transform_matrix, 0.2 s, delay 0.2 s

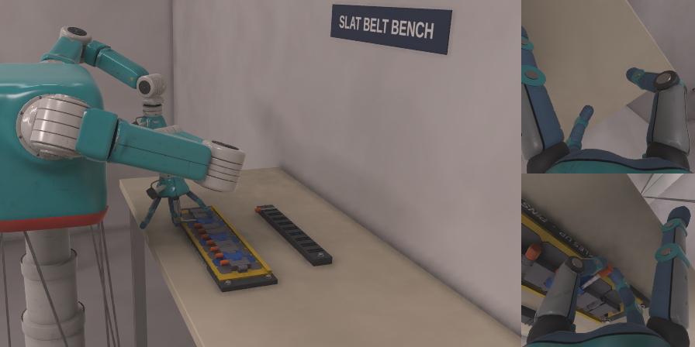R 312 28 27, 9 0 -100, 0 100 0, 7, tips 0 -11 122, 85 0 118, 0 10 123, -88 0 114. L 325 399 106, 1 0 -100, -100 -1 -1, 62, tips 0 37 123, 97 0 108, 0 -38 123, -96 0 108. Base. Camera 8 -1377 586, 34 90 -29, 94 -35 3
right matrix: -0.996 -0.001 0.087 0.312 -0.001 1.000 0.000 0.028 -0.087 0.000 -0.996 0.027; gripper: 0.007; thumb: 0.000 -0.011 0.122; index: 0.085 0.000 0.118; middle: 0.000 0.010 0.123; ring: -0.088 0.000 0.114
left matrix: 0.015 -1.000 0.008 0.325 -1.000 -0.015 0.001 0.399 -0.001 -0.008 -1.000 0.106; gripper: 0.062; thumb: 0.000 0.037 0.123; index: 0.097 0.000 0.108; middle: 0.000 -0.038 0.123; ring: -0.096 0.000 0.108
base: 0.000 0.000 0.000

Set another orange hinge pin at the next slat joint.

right matrix: -0.996 -0.001 0.088 0.320 -0.001 1.000 0.001 0.028 -0.088 0.000 -0.996 0.028; gripper: 0.000; thumb: 0.000 -0.002 0.118; index: 0.089 0.000 0.114; middle: 0.000 0.000 0.117; ring: -0.089 0.000 0.114
left thumb: 0.000 0.038 0.123; index: 0.097 0.000 0.109; ring: -0.097 0.000 0.108
